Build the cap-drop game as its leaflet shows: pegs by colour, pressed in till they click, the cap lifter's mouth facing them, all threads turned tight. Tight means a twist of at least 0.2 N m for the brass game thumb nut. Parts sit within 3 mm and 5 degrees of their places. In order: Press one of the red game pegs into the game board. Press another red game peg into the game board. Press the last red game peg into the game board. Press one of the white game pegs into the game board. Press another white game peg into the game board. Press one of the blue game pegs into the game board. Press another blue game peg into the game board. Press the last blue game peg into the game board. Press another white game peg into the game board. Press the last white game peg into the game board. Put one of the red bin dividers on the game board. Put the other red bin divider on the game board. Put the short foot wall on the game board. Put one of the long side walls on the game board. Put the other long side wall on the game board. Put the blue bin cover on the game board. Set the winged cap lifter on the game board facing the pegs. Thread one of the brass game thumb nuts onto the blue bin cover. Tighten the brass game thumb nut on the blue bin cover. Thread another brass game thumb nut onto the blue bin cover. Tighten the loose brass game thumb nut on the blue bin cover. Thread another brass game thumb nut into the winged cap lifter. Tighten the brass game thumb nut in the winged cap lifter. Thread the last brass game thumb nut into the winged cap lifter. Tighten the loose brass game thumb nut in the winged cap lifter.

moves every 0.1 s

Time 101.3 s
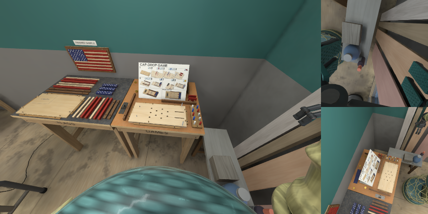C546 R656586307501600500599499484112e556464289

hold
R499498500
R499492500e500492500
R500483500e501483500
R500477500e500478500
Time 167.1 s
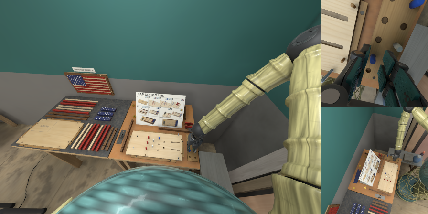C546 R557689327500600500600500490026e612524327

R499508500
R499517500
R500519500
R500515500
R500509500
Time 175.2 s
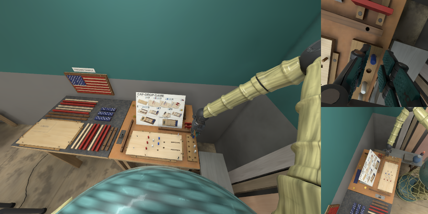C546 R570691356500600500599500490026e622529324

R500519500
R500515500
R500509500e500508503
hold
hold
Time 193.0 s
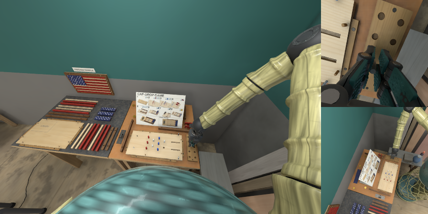C546 R557690335500600500599500490011e612524327

R446498499
R445499498
R445500498
R444500499
R444501498e463511516
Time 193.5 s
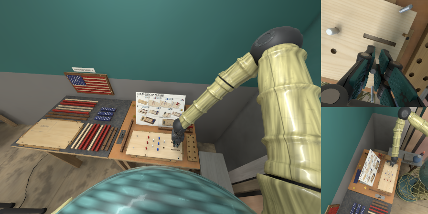C546 R527690334500600500599500490011e591528337

R448501499e465512513
R455503499e468511511
R467505498e475511509
R480506500e485509506
R490504500e494506503
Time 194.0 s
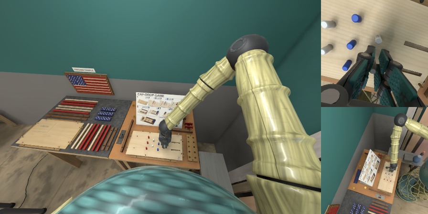C546 R509692334500600500599500490011e576534343

hold
hold
hold
R500502499
R500505499
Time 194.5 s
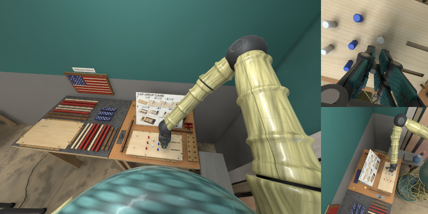C546 R509693334500600500599500490011e575535343

R500505499
R500505500
R500506500
R499507499
R500508499
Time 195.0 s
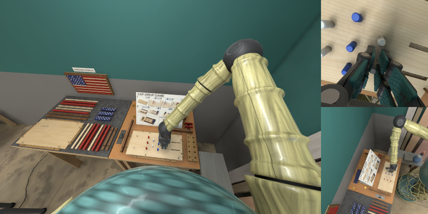C546 R509696334500600500599500490011e574537344

R500509499
R500509499
R500509499
hold
hold
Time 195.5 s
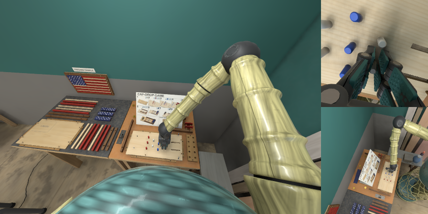C546 R509698334500600500599500490011e574539345

R501500499
R501496499
R500495499
R500495499
hold
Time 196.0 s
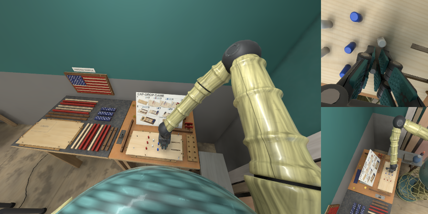C546 R509697333500600500599500490011e574538344

hold
R501499500
R501501500500500500515
hold
R500500500
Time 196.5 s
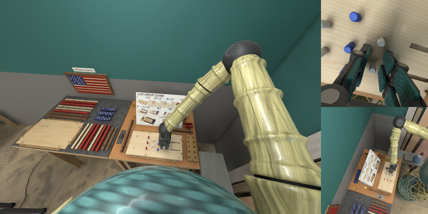C546 R509697334500600500599500490026e574538344

hold
R499498500
R500485500
R503473501500498500496e507476491
R515474511500487500500e515473488
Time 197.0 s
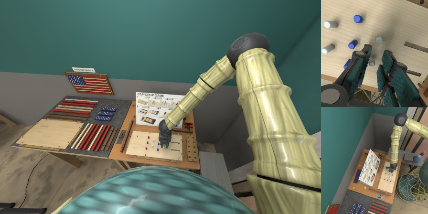C546 R510690334500600500600500493022e575533342

R528481522500476500500e521476487
R536490529500470500500e527484488
R539496532500468500500e531492490
R541499532500469499500e534499491
R540499532500469499500e538502490
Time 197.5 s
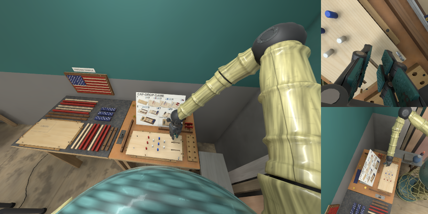C546 R530685350500600500588500547022e591525336

R540500532500468500500
R540500531500468500500
R540500532501468500500e540512488
R541501533501468500500e540516488
R541502533501468500500e537517488
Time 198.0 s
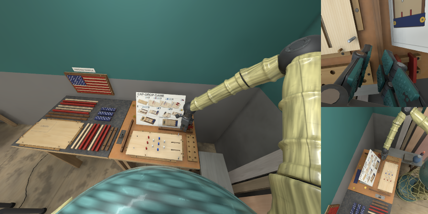C546 R552686368499600500547501588022e612532330

R539505531501469499500e531520490
R532508526501473499500
R521511517500480500500
R510510509500488500500
R503506504501494500500
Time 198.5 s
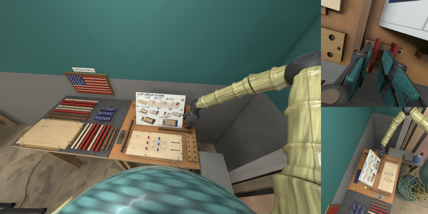C546 R564690378500600499511501599022e624541326

R500501500
hold
hold
hold
hold
R499500500
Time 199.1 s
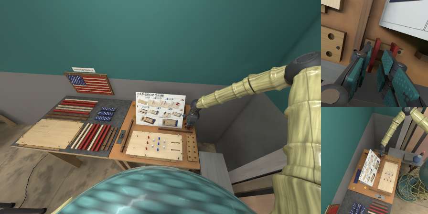C546 R565690378500600500510500599022e624541326

hold
R499500500
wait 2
R500507499
R500514498
R500516499500501499500
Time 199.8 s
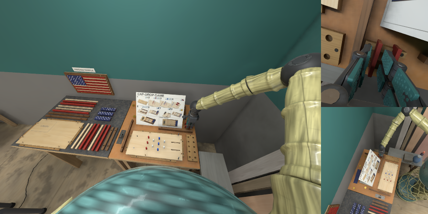C546 R564694377500600500510500599022e623543328

R500513500e498510504
R499508500500500500500e500507502
Re500503501
hold
R499500500500500500478
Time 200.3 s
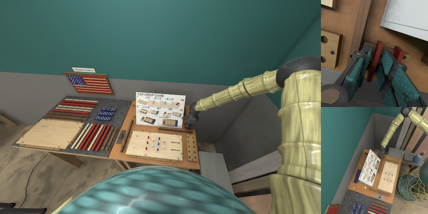C546 R564698377500600500511500599022e622546329

hold
R500499500
hold
R500498499
R499488499
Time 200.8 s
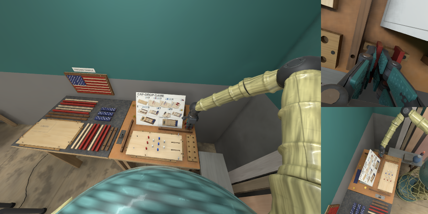C546 R564697377500600500511500599007e622545329

R499478498
R498477485e506480490
R496482469e506480489
R493490457e503480491
R488496452e497483496
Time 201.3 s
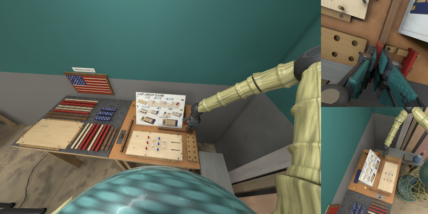C546 R562687363500600500511500599007e624535324

R478500455e487488504
R467500461e479493510
R457500469e473498515
R453501477e468502518
R455504482e467507519
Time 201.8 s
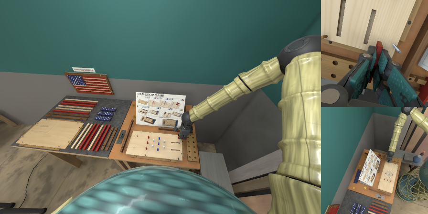C546 R542688346500600500511500599007e612531330

R460508486e470511518
R473510491e480512513
R485511495e488512509
R495508498e497508504
hold
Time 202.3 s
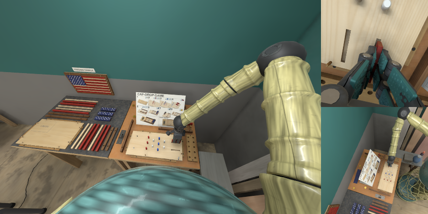C546 R532693342500600500511500599007e602537336

hold
hold
R499501500
R499503499500499499500
R499504499
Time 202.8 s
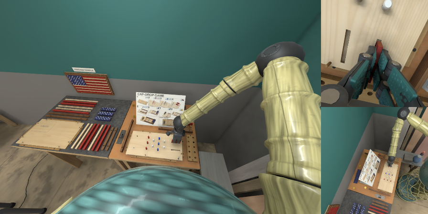C546 R532694342501600500510500600007e602537337

R499504500
R499503500
R500502499
R500501500
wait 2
R500502500
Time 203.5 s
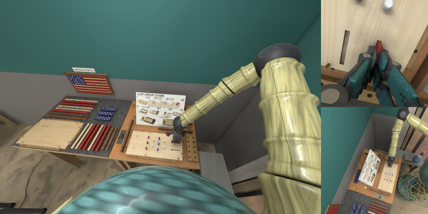C546 R532695342501600500510500599007e601539338

R500504500
R500505500
R500504500500500501515
hold
hold
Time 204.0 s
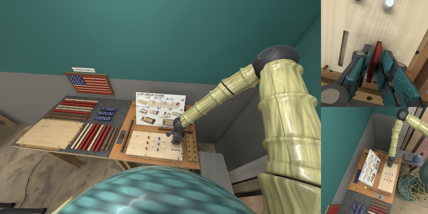C546 R532696342500600500510500599023e601540338

hold
R500500500
hold
hold
hold
R499487500
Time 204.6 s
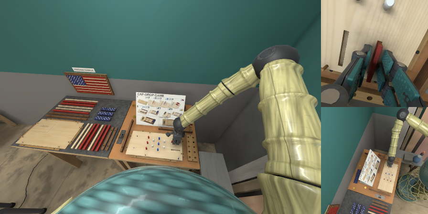C546 R532696342500600500510500599022e601540338

R501475502e506480491
R512474512e515478487
R524481523e521484485
R534489533e526492485
R539495538e528500486
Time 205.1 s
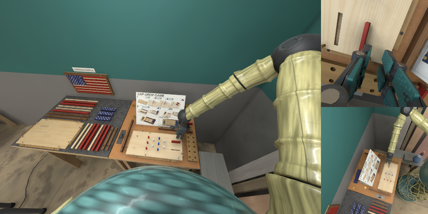C546 R541686351500600500510500600022e610531331

R540498539e529505487
R539500540e526509489
R537500541e523512491
R533500543e520514493
R524502544e510516499
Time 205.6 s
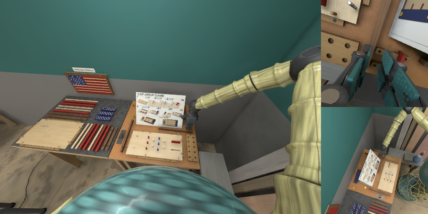C546 R561686373500600499510501599022e624537325

R514506541e501518505
R506511528e496516508
R501513514e496514507
R499509504e497507504
R499503500501501500500
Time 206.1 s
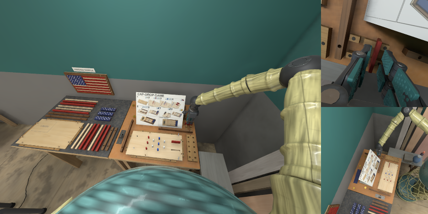C546 R565691386500600499510501599022e624545328

hold
hold
R499507500
R500514500
R501516500500501500500
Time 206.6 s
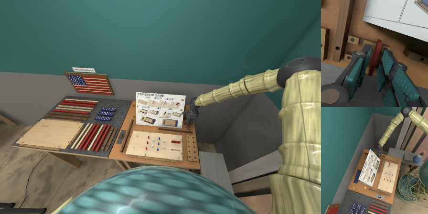C546 R565694386500600500511500599022e623546329

R500513501
R499508500
hold
hold
R500499500500500500478
